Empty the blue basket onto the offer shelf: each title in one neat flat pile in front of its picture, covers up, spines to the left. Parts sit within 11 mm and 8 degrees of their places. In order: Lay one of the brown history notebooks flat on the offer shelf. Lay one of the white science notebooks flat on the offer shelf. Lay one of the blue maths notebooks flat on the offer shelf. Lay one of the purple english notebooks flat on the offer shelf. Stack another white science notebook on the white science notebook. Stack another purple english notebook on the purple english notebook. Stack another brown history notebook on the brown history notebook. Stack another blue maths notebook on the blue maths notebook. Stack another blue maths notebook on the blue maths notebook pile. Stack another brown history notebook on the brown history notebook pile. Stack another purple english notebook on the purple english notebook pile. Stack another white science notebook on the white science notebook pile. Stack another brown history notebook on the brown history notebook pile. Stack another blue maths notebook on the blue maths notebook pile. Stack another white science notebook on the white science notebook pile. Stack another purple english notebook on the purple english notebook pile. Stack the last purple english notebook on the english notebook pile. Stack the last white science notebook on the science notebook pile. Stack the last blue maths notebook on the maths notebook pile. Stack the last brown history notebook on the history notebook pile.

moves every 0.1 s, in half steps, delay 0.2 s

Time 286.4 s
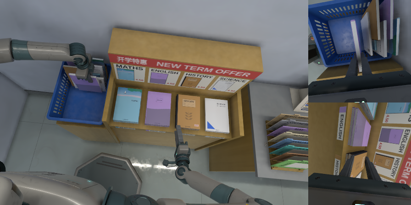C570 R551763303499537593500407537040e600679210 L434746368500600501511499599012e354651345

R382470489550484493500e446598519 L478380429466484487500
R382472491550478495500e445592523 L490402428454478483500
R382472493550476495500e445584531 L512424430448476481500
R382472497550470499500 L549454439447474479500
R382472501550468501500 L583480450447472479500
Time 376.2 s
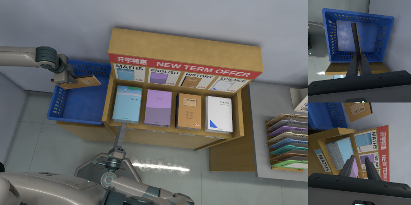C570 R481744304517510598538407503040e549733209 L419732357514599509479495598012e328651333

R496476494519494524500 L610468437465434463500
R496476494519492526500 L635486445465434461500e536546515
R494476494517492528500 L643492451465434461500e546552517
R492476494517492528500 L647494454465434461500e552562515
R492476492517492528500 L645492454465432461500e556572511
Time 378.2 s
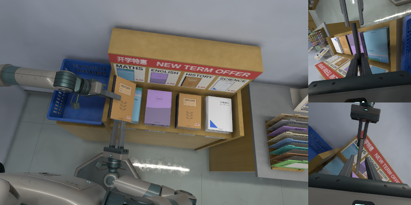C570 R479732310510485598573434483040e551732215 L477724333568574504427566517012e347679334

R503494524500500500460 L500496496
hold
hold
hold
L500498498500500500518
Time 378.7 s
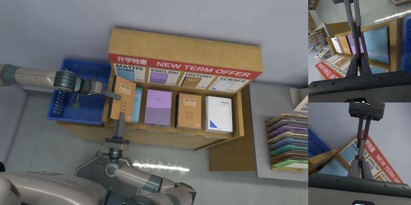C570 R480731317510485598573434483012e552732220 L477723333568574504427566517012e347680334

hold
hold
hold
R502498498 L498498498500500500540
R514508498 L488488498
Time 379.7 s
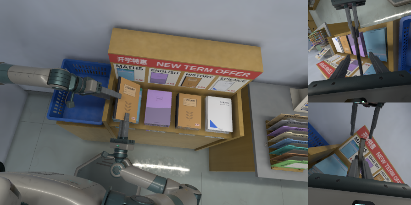C570 R491736317509489599569429486012e561726217 L469716333568573504427566517070e339674333

R660520496481500462500e619386477 L420448500
R658518498481500460500e607382477 L442464499
R658518500481500462500e593384478 L470480499
R658518500481500462500e581386478
R656518500481498462500e569388480
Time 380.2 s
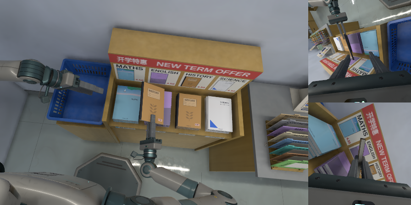C570 R526742317505503600545411500012e588701212 L453706333568573504427566517070e323664327

R654518500481498462500
R650520502481498462500
R644524502483500462500
R626538505485500466500
R602550506487500472500
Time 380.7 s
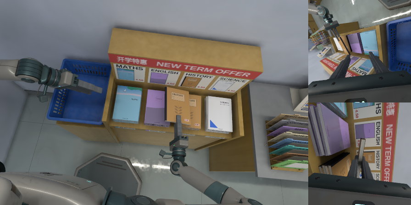C570 R561747317506518598517403516012e600677208 L453706333568574504427566517070e323663327

R568550508490500480500
R540538505494502488500
R516522500
hold
hold
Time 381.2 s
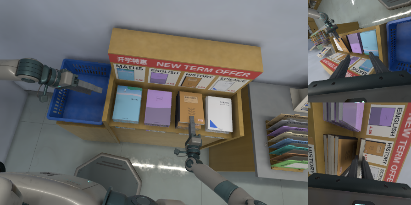C570 R576757319510524597503403524012e601676208 L453706333568574504427566517070e323663327

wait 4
R496494500 L496500498
hold
R496494500
hold
hold
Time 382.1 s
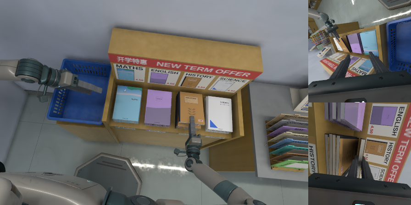C570 R576757319510525596503403524012e601676208 L453706333568574504427566517070e322664327

R498502498502500498500
R496510500
R496510498
R498504498502502500540
R500500498502500500540
R498500498502500500532
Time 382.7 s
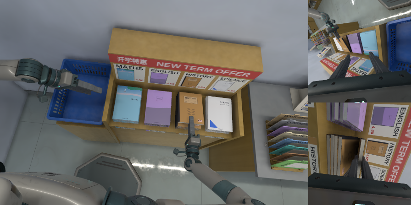C570 R576759319510524597502403524026e600678208 L453706333568574504427566517070e322664327

hold
R498498498496500500500
R498502496478500501500
R500506494460500503500
R498508492450500505500e524434511
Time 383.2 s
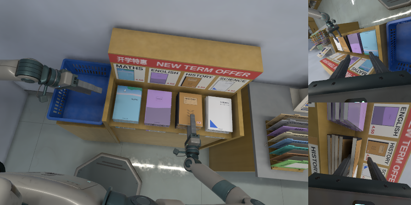C570 R576760319510527596503404527058e600677208 L453706333568574504427566517070e322664327

R494508488448500505500e524432521
R493504478456500505500e518444514
R493502464470498503500e512456500
R491500450484498502500
R493498442
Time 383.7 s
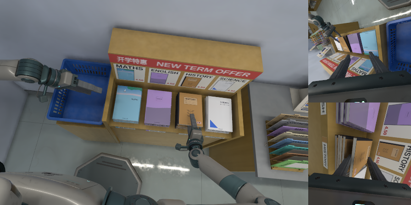C570 R576762316509559581506419558058e605664210 L453706334568574503427566517070e322664327

R493496444498500500500
R495494454
R493490448
R492484432
R490480416
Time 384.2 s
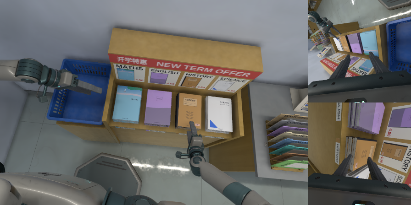C570 R575761304508561579506421561058e606659205 L453706333568574504427566517070e322663326

R490478410
R492482422
R493486442
R495492468
hold
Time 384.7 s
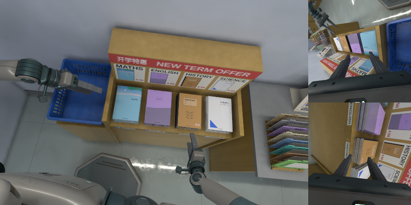C570 R573757286508561579506421561058e606650198 L453706333568574504427566517070e322663326

hold
hold
hold
hold
hold
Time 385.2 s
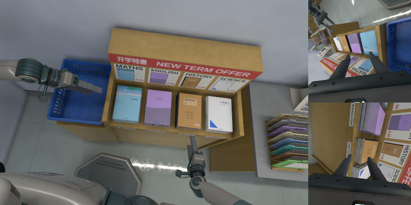C570 R573757285508561579506421561058e606649197 L453706333568574504427566517070e322663327

R498498498
hold
hold
hold
hold
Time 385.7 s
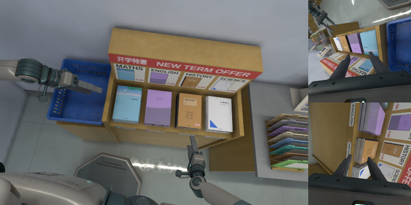C570 R573757285508561579506421561058e606649197 L453706333568574504427566517070e322663327

done
